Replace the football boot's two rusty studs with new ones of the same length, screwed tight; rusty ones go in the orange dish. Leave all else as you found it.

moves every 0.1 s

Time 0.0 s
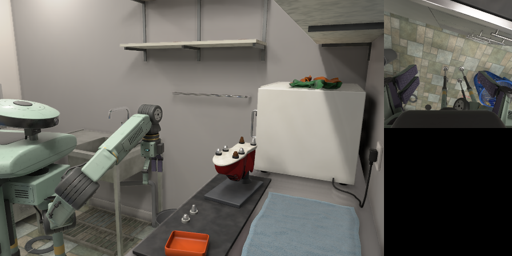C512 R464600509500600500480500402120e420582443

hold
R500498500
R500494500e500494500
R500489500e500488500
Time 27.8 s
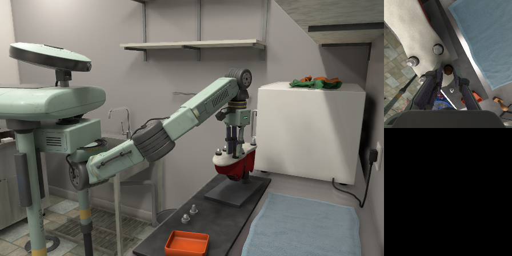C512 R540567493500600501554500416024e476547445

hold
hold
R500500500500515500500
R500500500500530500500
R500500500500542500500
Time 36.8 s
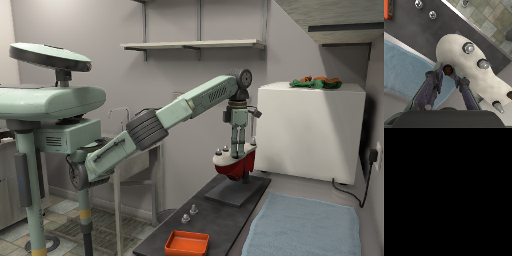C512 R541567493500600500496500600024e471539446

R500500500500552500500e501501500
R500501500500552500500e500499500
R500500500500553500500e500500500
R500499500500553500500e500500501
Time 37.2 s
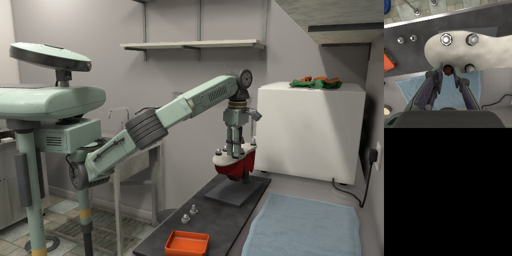C512 R541567493500600500566500575024e471539446

R500500500500553500500e502503500
R500500500500548500500
R500500500500540500500
R500500500500529500500e501500500
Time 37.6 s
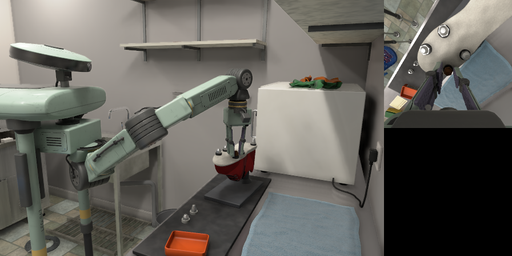C512 R541567493500600500599500516024e470538447

R500500500500517500476e506508498
hold
R500500500500500500500
R500500501500494500500
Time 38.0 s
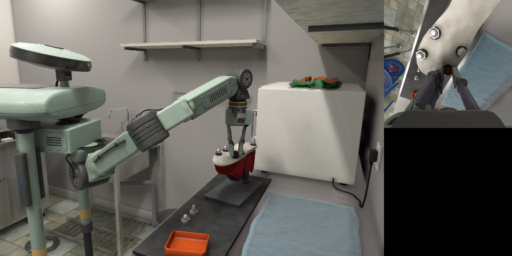C512 R541567493500600500600500501017e472540446

R500500500500487500500
R500500500500477500500
R500500500500467500500
R500500501500456500500
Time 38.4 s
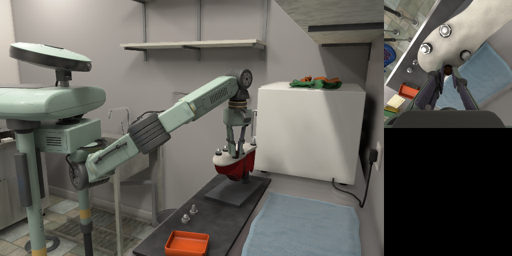C512 R541567493500600500595500533016e473542446

R500500501500449500500
R500500501500446500500
R500500500500445500500
R500500500500444500500e503505500
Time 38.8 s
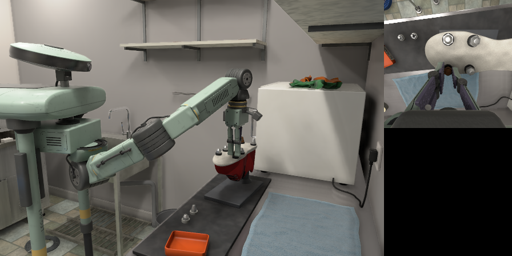C512 R541567493500600500545500589016e476547445

R500500500500445500500e500501500
R500500500500445500500e500500500
R500500500500445500500e500500499
R500500500500445500500e500500499
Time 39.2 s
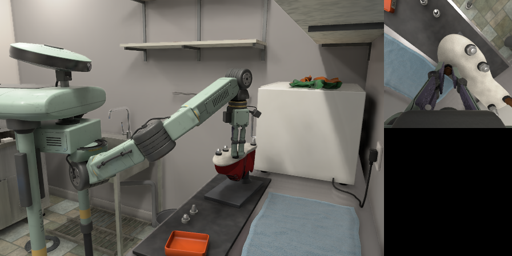C512 R541567493500600500467500594016e476547445

R500500500500444500500e500500500
R500500500500444500500e500501500
R500500500500445500500e500500500
R500500500500444500500e500500500
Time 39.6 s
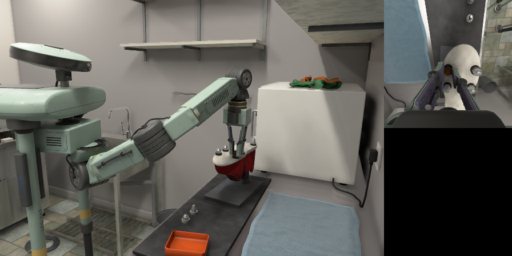C512 R541567493500600500414500550016e476547445

R500500500500445500500e500500500
R500500500500445500500e500500500
R500500500500444500500e500500500
R499500500500443500500e500500500
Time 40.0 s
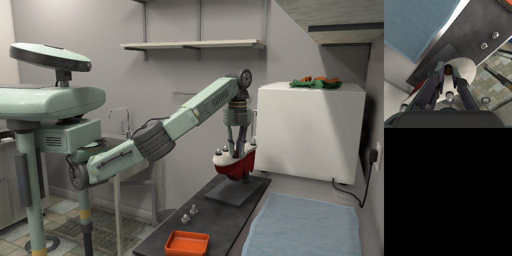C512 R541567493501600500407501464016e476547445

R500499500500444500500e500500500
R500499500500444500500e500499500
R500500500500445500500e500499500
R500501500500445500500e500499501
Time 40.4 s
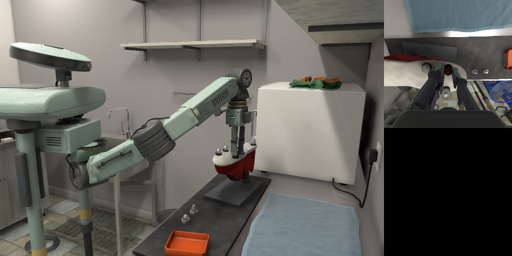C512 R541567493500600501463501407016e476547445

R500500500500445500500e500499501
R500499500500450500500e500499501
R500499500500457500500e500498501
R500499500500467500500
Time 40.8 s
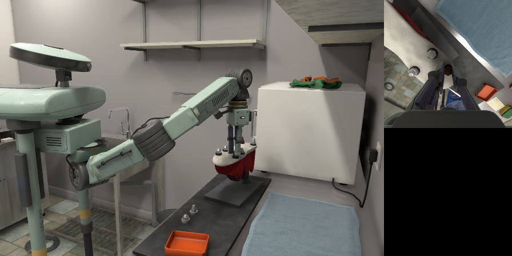C512 R541567493500600501533501406016e476547445

R500499500500477500500e500499501
R500499500500488500500
hold
hold
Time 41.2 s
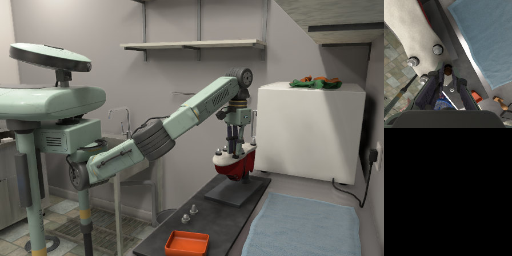C512 R541566493500600501553501415016e476547446

hold
R500490500500501499500e497491503
R498481498500503499500e493483506
R492479490500505499500e486482499
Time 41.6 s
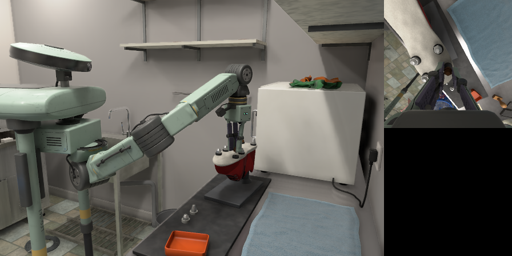C512 R541564493500600501552500415016e474543447

R485483478500507499500e480486488
R478491466500511500500e473492475
R473498458500515501500
R470506455500517502500
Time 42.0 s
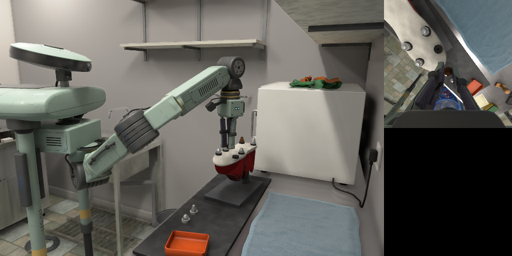C512 R533558483502600500540500409016e463539438

R470511455500518502500
R472517458500518501500
R474523460500518501500
R475529461500518501500e461512472
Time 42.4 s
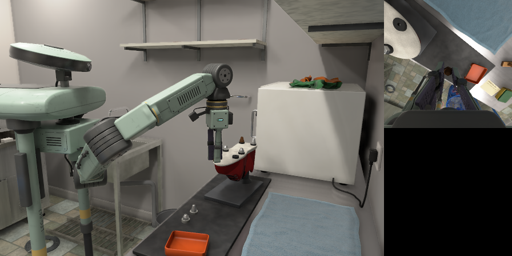C512 R520565462501600500512500401016e448543424

R476530462500517501500
R476531463500517501500
R475532463500518500500
R476531464500517500500
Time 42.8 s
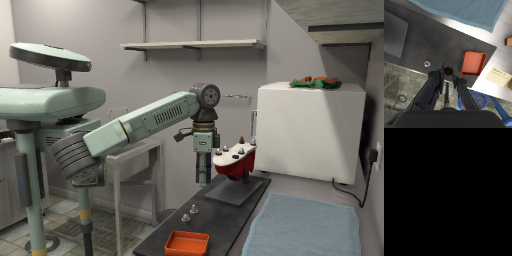C512 R509578447500600500486500401016e431550414

R476531464500517500500
R477531465500517501500e463515488
R478529467500515500500e466512492
R480526471500514500500
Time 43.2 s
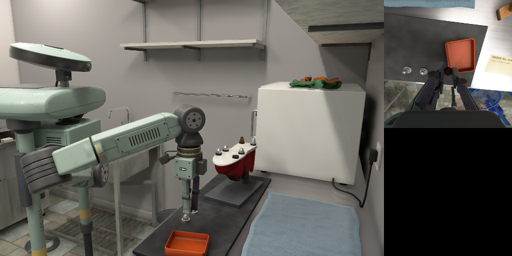C512 R500590434500600500465500406016e416556409

R483523475500512500500
R488521482500510501500
R492520488500509501500
R496517493500506500500
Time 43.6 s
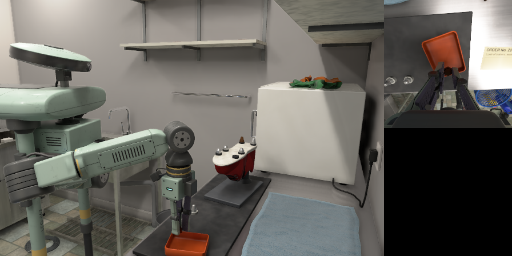C512 R493601424500600501449500414016e407561407

R498512496500504500500
R499506499
R500502500
hold
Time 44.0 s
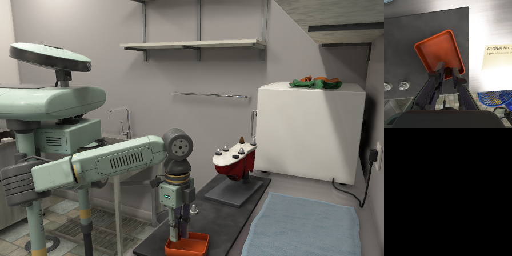C512 R493604423500600501446501416016e406563407

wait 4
R500501500
R500504500
R500506500
R500506500
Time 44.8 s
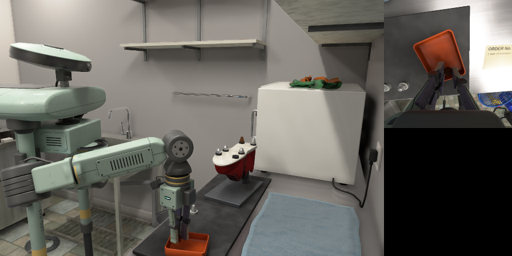C512 R493606423500600501446500416016e406563406

R500505500499500499500
R500506500
R500506500500500500500
R500506500
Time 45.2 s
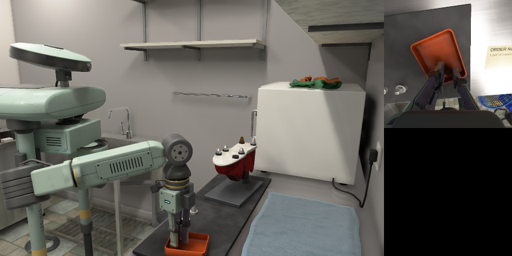C512 R493608423500600500446500416016e406565406

R500505500
R500506500
R500506500
R500506500
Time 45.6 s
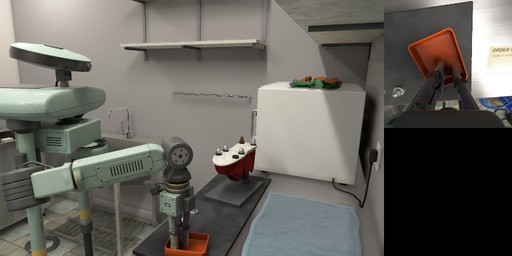C512 R493610423500600500446500416016e406566406

R500500500
hold
hold
hold
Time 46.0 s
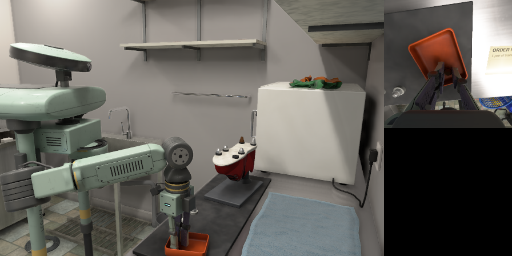C512 R493610423500600500446500416016e406566406

hold
hold
R499500500500500500510
R499500500500500500507
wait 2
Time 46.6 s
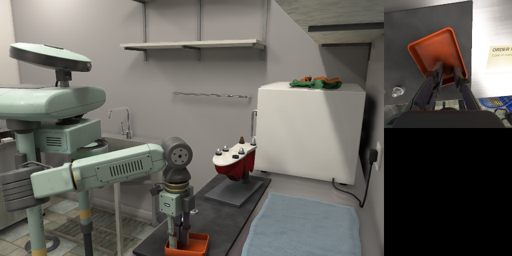C512 R493610423500600500446500416023e406566406

hold
hold
R500491500
R500482501
R501477510
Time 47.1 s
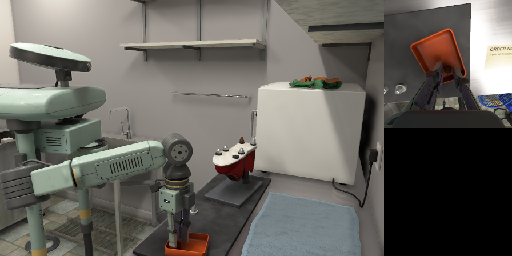C512 R493606423500600500446500416023e406564406

R502478521500498500503
R503484534500497500500
R503490545500496500500
R503494547500496500500
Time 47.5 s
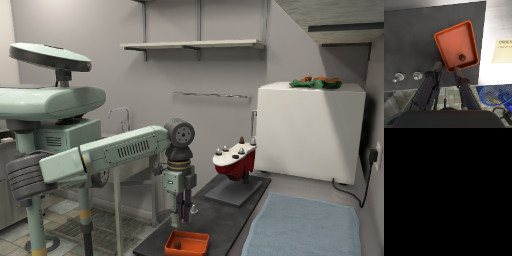C512 R494599436500600500449500414026e411559408

R503495545500496500500e518488505
R503496540501496500500e517489505
R502498534501497500500
R502504525501497500500
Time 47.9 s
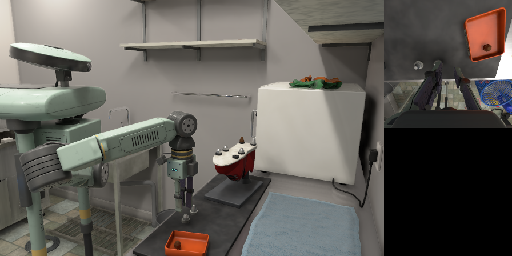C512 R495597453501600500454500411026e418554410

R501510519
R501512511500498500500
R501510505
R500505501
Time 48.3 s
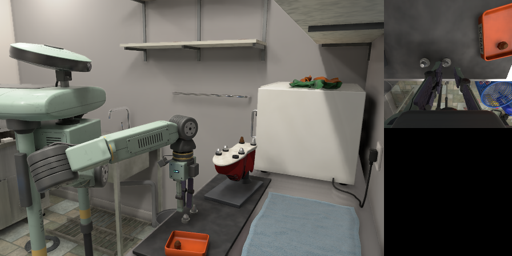C512 R496601459500600499456500410026e421555410

R500502500
hold
hold
R500500500
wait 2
R504506501
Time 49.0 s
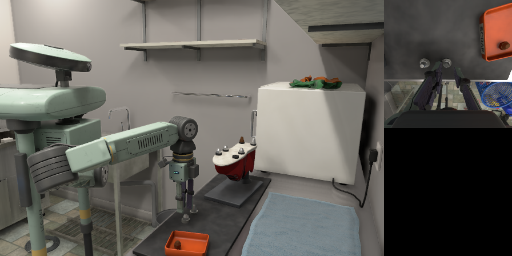C512 R496602459500600500456500410026e421555410

R507512501500501500500
R505515501
R501514500
R500512500
